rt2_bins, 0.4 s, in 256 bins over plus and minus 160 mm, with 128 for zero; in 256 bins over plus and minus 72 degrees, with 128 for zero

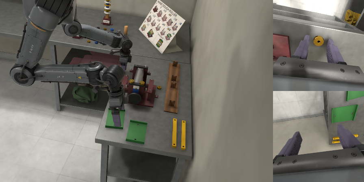R 283 -321 252, 17 -4 -98, 21 98 0, 94. L 366 341 28, 0 0 -100, 26 97 0, 46. Base. Camera 177 -1174 1084, 15 77 -62, 99 -11 10

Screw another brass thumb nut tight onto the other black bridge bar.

0 128 128 128 128 128 128 0 128 128 120 128 128 128 198 128 128 128
